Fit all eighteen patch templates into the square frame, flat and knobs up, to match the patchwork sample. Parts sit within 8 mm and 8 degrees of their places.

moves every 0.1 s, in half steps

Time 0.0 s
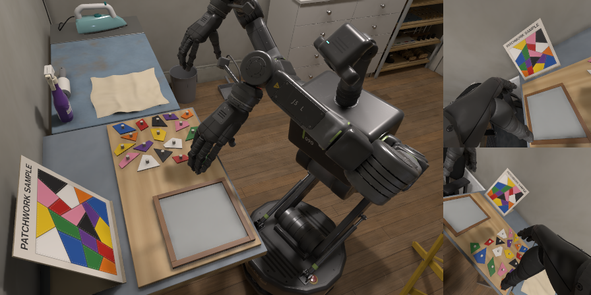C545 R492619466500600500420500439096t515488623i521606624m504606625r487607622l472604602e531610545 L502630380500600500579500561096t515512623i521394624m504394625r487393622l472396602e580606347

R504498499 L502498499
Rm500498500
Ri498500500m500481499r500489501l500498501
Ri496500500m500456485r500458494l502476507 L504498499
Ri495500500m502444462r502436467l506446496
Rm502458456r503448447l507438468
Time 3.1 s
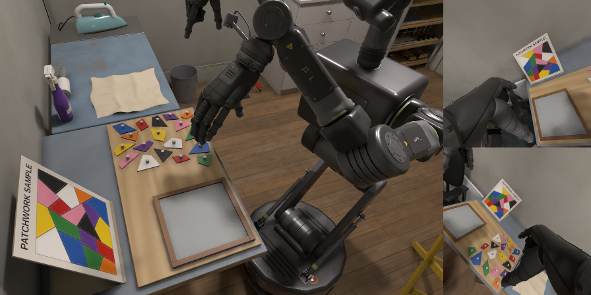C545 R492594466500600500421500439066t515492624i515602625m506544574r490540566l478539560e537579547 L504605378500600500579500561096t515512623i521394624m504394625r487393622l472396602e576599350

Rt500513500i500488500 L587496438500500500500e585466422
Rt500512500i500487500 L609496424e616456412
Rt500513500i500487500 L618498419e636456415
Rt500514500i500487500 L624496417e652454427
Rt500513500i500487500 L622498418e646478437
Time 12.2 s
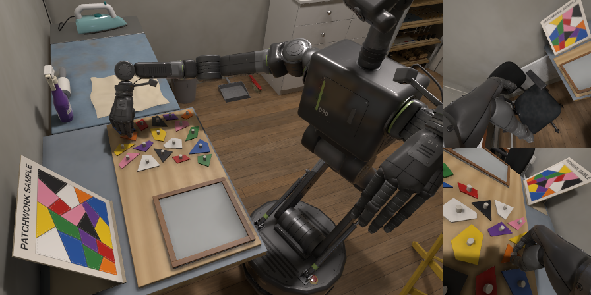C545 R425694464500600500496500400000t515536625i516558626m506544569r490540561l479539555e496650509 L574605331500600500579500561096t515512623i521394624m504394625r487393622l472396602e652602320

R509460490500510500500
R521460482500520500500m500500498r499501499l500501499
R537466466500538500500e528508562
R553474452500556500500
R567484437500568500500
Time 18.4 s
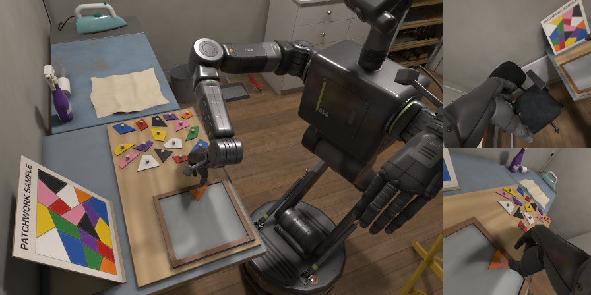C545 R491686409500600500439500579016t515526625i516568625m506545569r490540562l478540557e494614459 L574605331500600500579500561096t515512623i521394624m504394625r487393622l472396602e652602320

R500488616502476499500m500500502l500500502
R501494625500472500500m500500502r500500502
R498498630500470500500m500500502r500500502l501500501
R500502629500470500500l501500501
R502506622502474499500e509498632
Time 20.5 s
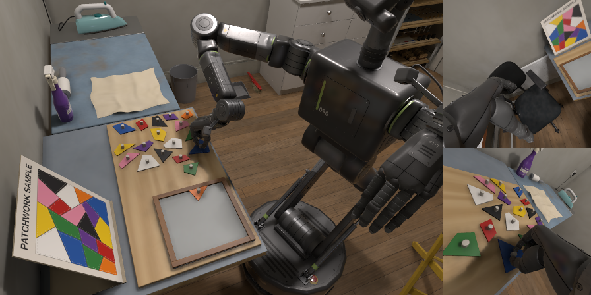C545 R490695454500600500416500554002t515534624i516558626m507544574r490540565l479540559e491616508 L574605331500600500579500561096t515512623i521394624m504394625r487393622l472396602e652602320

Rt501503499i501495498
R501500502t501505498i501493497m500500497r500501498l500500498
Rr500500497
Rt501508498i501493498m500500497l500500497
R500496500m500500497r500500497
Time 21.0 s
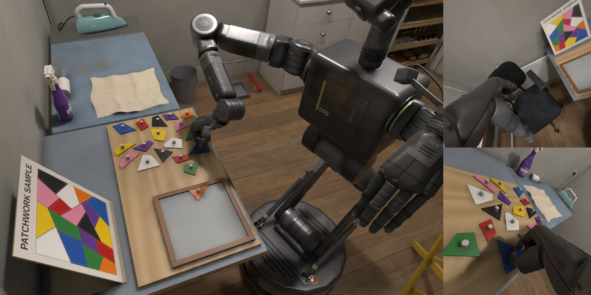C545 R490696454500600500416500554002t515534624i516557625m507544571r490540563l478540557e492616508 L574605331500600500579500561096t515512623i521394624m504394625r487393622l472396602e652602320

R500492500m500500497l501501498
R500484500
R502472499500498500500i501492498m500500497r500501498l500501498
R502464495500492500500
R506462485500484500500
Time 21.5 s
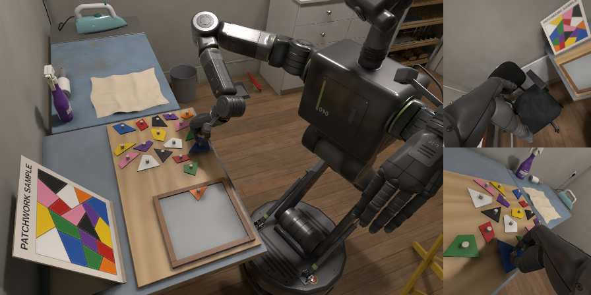C545 R490691453500600500415500553001t515535624i516557626m507544567r490541560l478541554e492614509 L574605331500600500579500561096t515512623i521394624m504394625r487393622l472396602e652602320

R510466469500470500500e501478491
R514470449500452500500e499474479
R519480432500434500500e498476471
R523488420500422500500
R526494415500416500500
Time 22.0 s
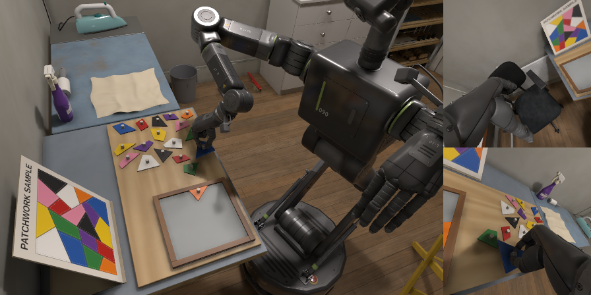C545 R493686443500600500402500521001t515535624i516557626m507544567r490541560l478541554e492609505 L574605331500600500579500561096t515512623i521394624m504394625r487393622l472396602e652602320

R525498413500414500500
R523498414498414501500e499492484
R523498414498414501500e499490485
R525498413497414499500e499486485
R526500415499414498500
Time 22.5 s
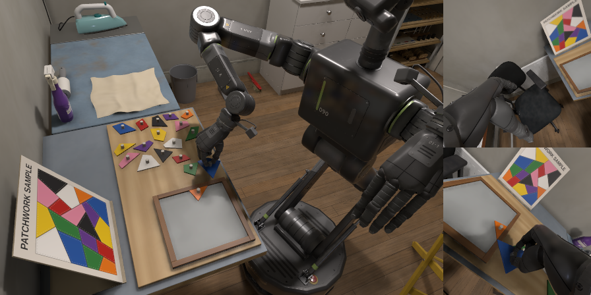C545 R500686421500600501415500447001t515535624i516557626m507544567r490541560l478541554e491607500 L574605331500600500579500561096t515512623i521394624m504394625r487393622l472396602e652603320

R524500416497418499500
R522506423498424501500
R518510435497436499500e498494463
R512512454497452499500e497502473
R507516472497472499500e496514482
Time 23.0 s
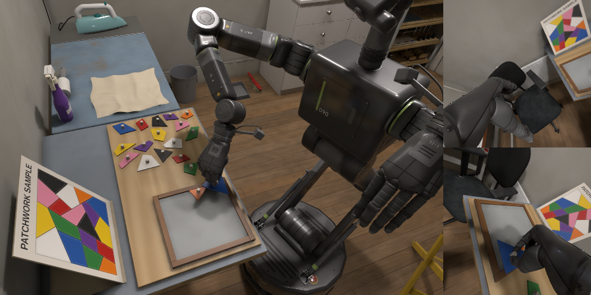C545 R505687403500600501457500410001t515535624i516557626m507544567r490541560l478541554e491605493 L574605331500600500579500561096t515512623i521394624m504394625r487393622l472396602e652602320

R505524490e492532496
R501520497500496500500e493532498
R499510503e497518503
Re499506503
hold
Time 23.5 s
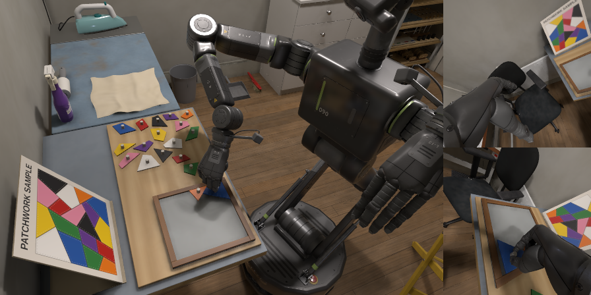C545 R505691402500600501463501407001t515535624i516557626m507544567r490541560l478541554e490610492 L574605331500600500579500561096t515512623i521394624m504394625r487393622l472396602e652602320

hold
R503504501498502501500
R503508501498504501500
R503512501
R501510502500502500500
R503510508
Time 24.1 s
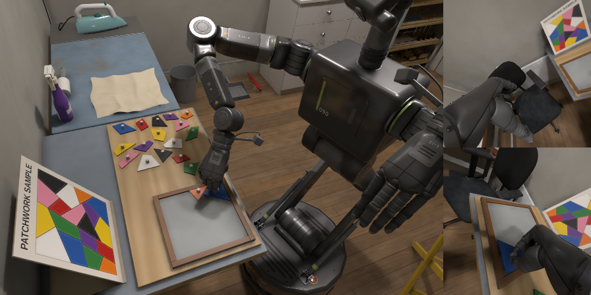C545 R506693402500600500461500408001t515535624i516557626m507544567r490541560l478541554e489612492 L574605331500600500579500561096t515512623i521394624m504394625r487393622l472396602e652602320

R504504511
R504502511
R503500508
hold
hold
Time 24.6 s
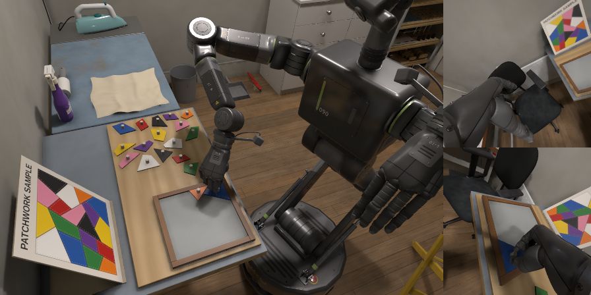C545 R506694403500600500461500408001t515535624i516557626m507544567r490541560l478541554e489613493 L574605331500600500579500561096t515512623i521394624m504394625r487393622l472396602e652602320

Rt500503499i501496499
R501498502t501500500i500499500
R501496502t500499500i500501500
R501494502t500498500i500501500
R501486502t500498500i500502500
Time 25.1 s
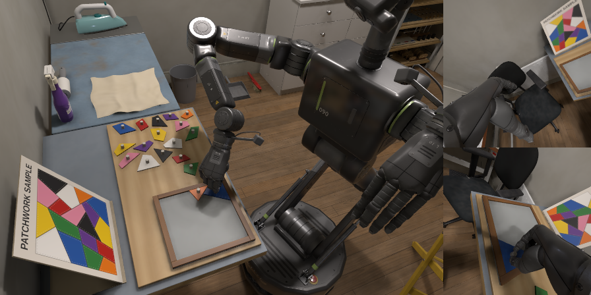C545 R506694403500600500461500408004t515533625i516559627m507544567r490541560l478541554e489613493 L574605331500600500579500561096t515512623i521394624m504394625r487393622l472396602e652602320

R499478504500502500500t500497500i500503500
R491464516500508500500t500492500i499509499m500500502r500500502l500500502
R478458533500518500500m500499505l500499504e509474539
R456464562500536500500t500495500e514480565
R441478588500550500500t500499500i500502500m500500505r500500502l501499503
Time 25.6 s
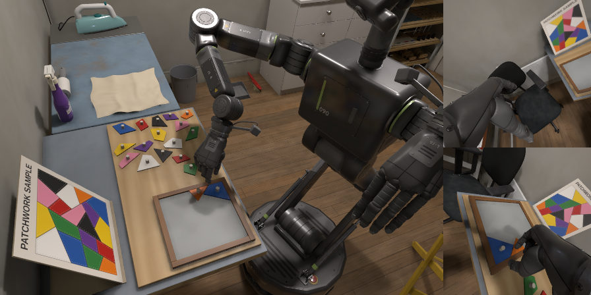C545 R502686409500600500451500413015t515526625i515568626m507543571r490541561l478540557e491608500 L574605331500600500579500561096t515512623i521394624m504394625r487393622l472396602e652602320

R428492609500564500500m500500502r500500502l501499502
R418494619500570500500m499500502r500500502
R414498625500572500500r500500502
R415500627502572499500r500500502l500500501
R415498627502574499500r500500502
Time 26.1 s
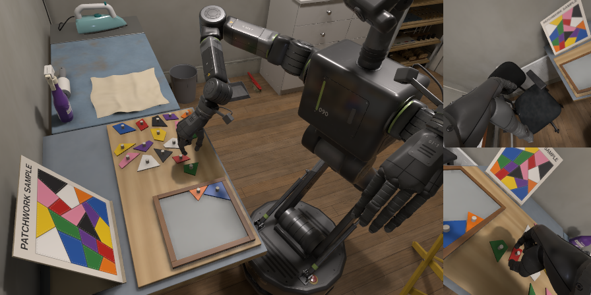C545 R481686438500600500410500456015t515526625i515568626m506543574r490541565l479539559e498614524 L574605331500600500579500561096t515512623i521394624m504394625r487393622l472396602e652602320

R414498625502574499500
R412498625501574502500
R412500625503574501500
R412500625503574501500
R413500623502572499500
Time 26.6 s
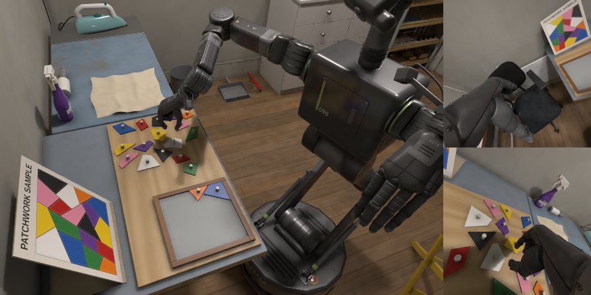C545 R460686467500600500401500515015t515526625i515568626m506543574r490541566l478539560e506620538 L574605331500600500579500561096t515512623i521394624m504394625r487393622l472396602e652602320

R418506617501570502500e512504517
R426512606501562502500e504500507
R445524580503548501500e497498497
R462530555502532499500e493500492
R481524525502516499500
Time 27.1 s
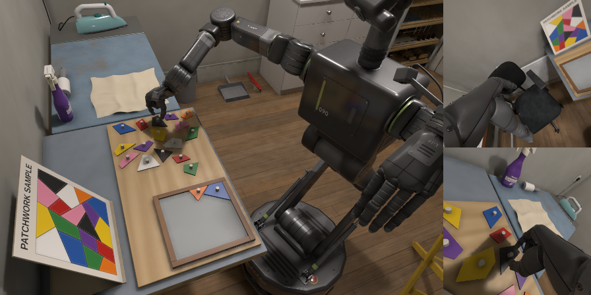C545 R446690487501600500415501553015t515526625i515568626m506543574r490541566l478539560e508621540 L574605331500600500579500561096t515512623i521394624m504394625r487393622l472396602e652602320

R493510511501508502500
R500500500501502502500
hold
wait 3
R502498495
hold
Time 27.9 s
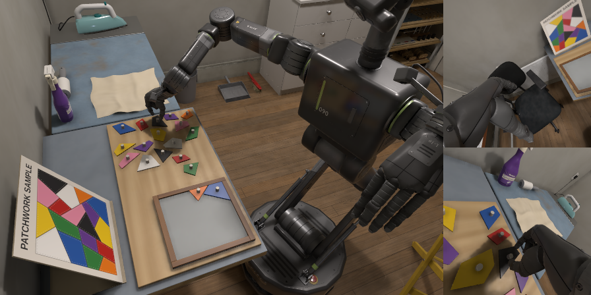C545 R446691488500600500416500554015t515526625i515568626m506543574r490541566l478539560e507621539 L574605331500600500579500561096t515512623i521394624m504394625r487393622l472396602e652602320

hold
hold
R502510499t500503500i500496500
R502520499t500506500i500494500
R502524499i500494500
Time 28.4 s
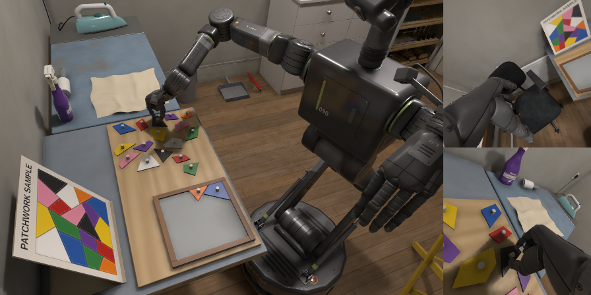C545 R446694488500600500416500554009t515530625i516564626m506543574r490541566l478539560e507621538 L574605331500600500579500561096t515512623i521394624m504394625r487393622l472396602e652602320

R499516498t500505500i500493500
R500508500t500505500i500493500
R500502500t500505500i501493500
Rt500505500i501493500m500500501
Rt500503499i501495499e503508501
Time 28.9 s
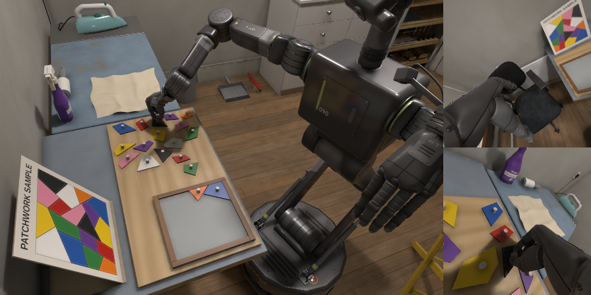C545 R446695487500600500416500554001t515534625i516558627m506543574r490541566l478539560e506621538 L574605331500600500579500561096t515512623i521394624m504394625r487393622l472396602e652602320

Rt500506498i501492497m500500498r500500498l501500498
Ri501492496m501500497r500500497l501500497
R502500499t501507498i501496498
Rm500500497r500500497l500500497
R502494499
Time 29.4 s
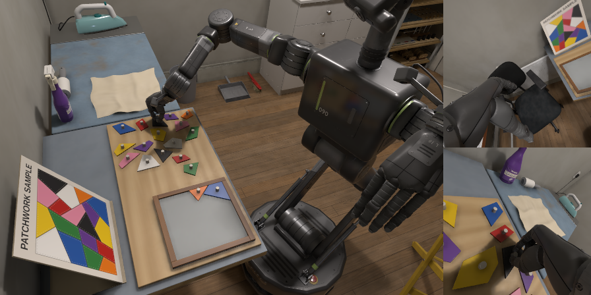C545 R446696487500600500416500554001t515534625i516557626m506543570r490540562l479539556e506622538 L574605331500600500579500561096t515512623i521394624m504394625r487393622l472396602e652602320

R500488500t501507498i501494498m500500497r500500497l500500498
R499476498
R502466493500498500500m500500497r500501498l500501498
R506460481500492500500
R511460464500486500500
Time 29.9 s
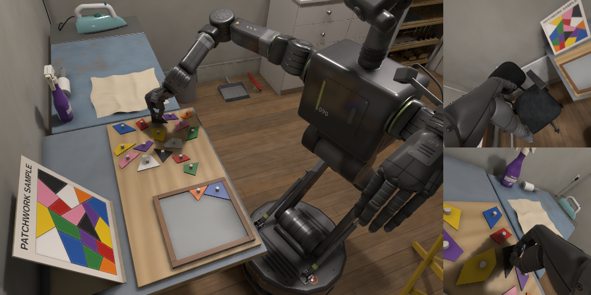C545 R446690485500600500414500551001t515535624i517557626m506543567r490541559l478540554e507622539 L574605331500600500579500561096t515512623i521394624m504394625r487393622l472396602e652602320

R517466433500474500500
R524474403500462500500
R532486377500452500500
R534494366500448500500e459478442
R536498359500446500500
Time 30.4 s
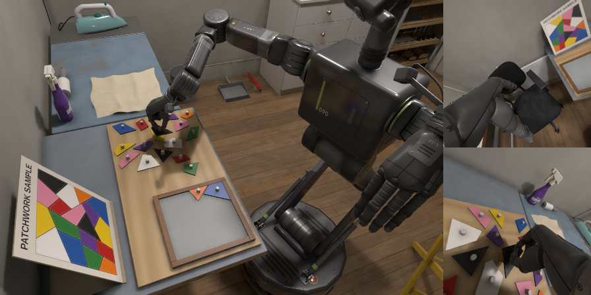C545 R452686464500600500403500524001t515535624i517557626m506543567r490541559l478540554e501619531 L574605331500600500579500561096t515512623i521394624m504394625r487393622l472396602e652602320

R535498361500446500500
R537498361499446498500
R537498361497444499500e466488419
R535498361498446501500e468488414
R537498361498444501500t502506499m500501500e473490414
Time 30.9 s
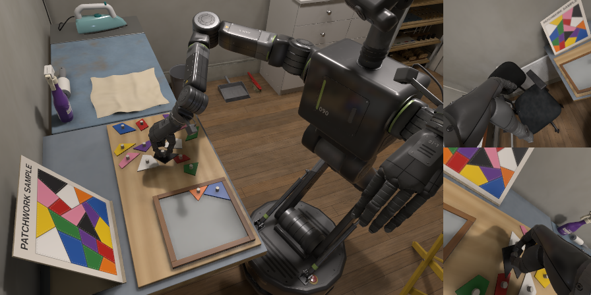C545 R462686427500600501403500476001t515535624i517557626m506543567r490541559l478540554e493615512 L574605331500600500579500561096t515512623i521394624m504394625r487393622l472396602e652602320

R537500362500446500500e476492407
R535498363498446501500
R534500372498450501500
R532506383497452499500
R524510409498464501500
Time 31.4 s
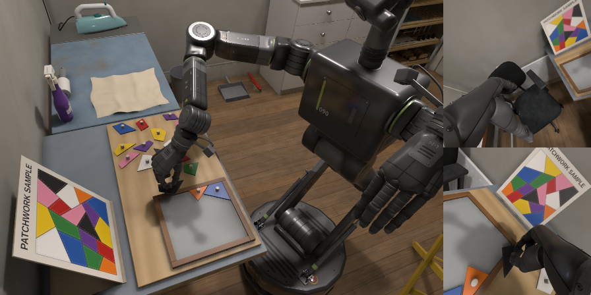C545 R470687397500600501421501438001t516534625i517557626m506544567r490541559l478540554e489615490 L574605331500600500579500561096t515512623i521394624m504394625r487393622l472396602e652602320

R515514440498476501500e498504452
R507520472498488501500
R504522492
R501516502
hold
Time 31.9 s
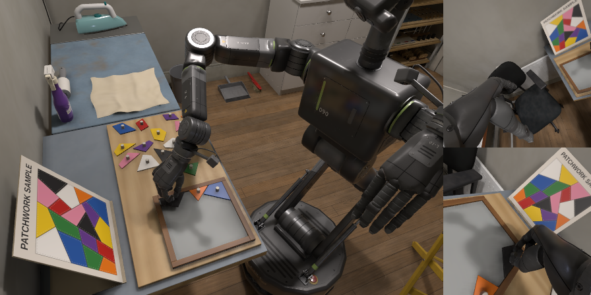C545 R472691391500600500427500432001t516534625i517557626m506544567r490541559l478540554e489617483 L574605331500600500579500561096t515512623i521394624m504394625r487393622l472396602e652602320

hold
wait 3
R499496504
R500496506
hold
hold
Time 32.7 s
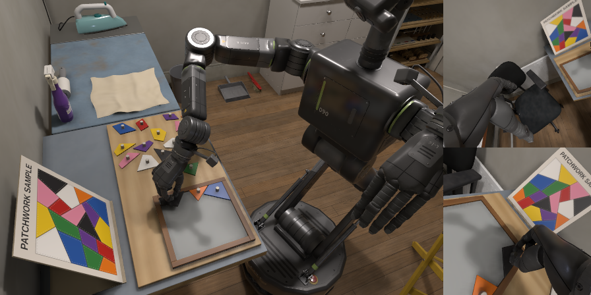C545 R471691391500600500426500432001t516534625i517557626m506544567r490541559l478540554e489617484 L574605331500600500579500561096t515512623i521394624m504394625r487393622l472396602e652602320

hold
R503502503
R505508502500502500500
R505512502
R503512501
R498508505
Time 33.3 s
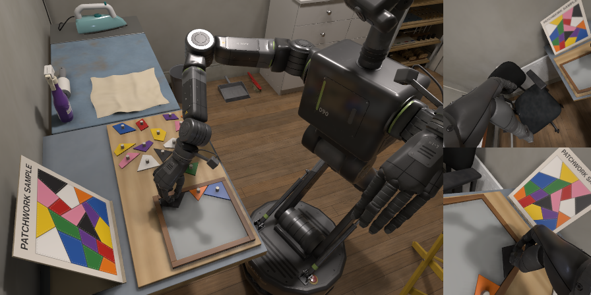C545 R472693392500600500426500433001t516534625i517557626m506544567r490541559l478540554e488618484 L574605331500600500579500561096t515512623i521394624m504394625r487393622l472396602e652602320

R494504506
R494502506
hold
hold
hold
Rt500503499i500497499
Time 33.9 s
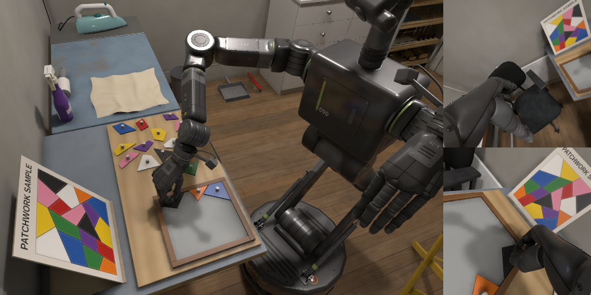C545 R471694392500600500426500433001t516535625i517557626m506544567r490541559l478540554e488619484 L574605331500600500579500561096t515512623i521394624m504394625r487393622l472396602e652602320

R499496503t501500500i500499500
Rt500499500i500501500
R499492503t500498500i500502500
R501486504t500498500i500502500
R502476506500498500500t500497500i500503500
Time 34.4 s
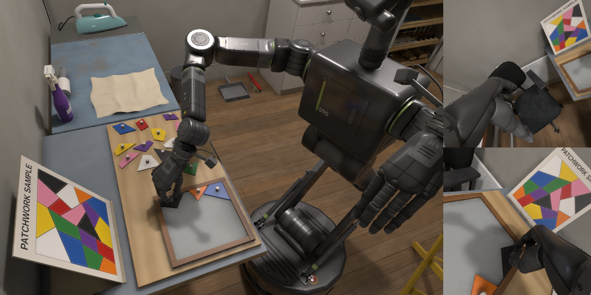C545 R471693392500600500426500433005t516532625i516559626m506544567r490541559l478540554e488618484 L574605331500600500579500561096t515512623i521394624m504394625r487393622l472396602e652602320

R501466516500494500500t500493499i499508499m500500502r500500502l500500502
R499458534500486500500t499494499i499509499m500498504r500499505
R497464565500474500500i499507499m500499504
R494476593500462500500t499498500i499503500m500499504r500499504l500500502e514484609
R494490618500452500500e525492627 Le498500501
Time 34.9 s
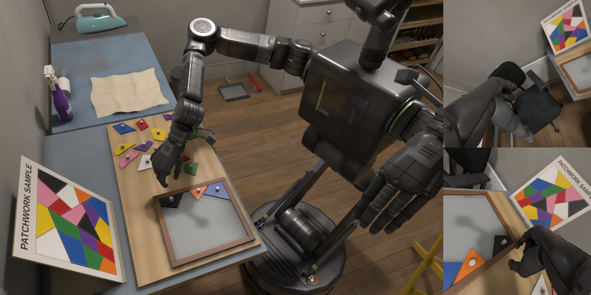C545 R470686405500600500440500420015t515526624i515568625m506543572r490540564l478540556e489615498 L574605331500600500579500561096t515512623i521394624m504394625r487393622l472396602e652602320

R493494627500446500500m500500502r500500502l500500502
R492498630500446500500m500501502l500500502
R491498628500446500500
R490500626502446499500l501499502
R490500626502444499500m500500501
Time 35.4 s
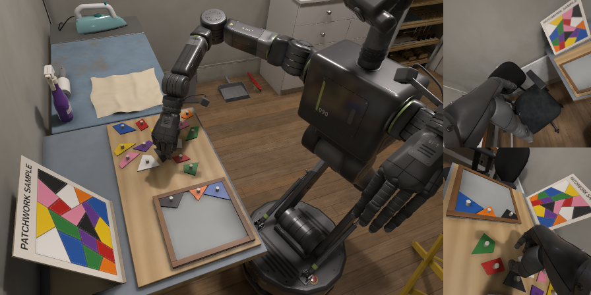C545 R467686435500600500478500402016t515525624i515568626m506544574r490540566l479539559e499618526 L574605331500600500579500561096t515512623i521394624m504394625r487393622l472396602e652602320

R492506623500444500500
R495512614500448500500
R496522588500460500500
R497530560502472499500
R498524530502484499500
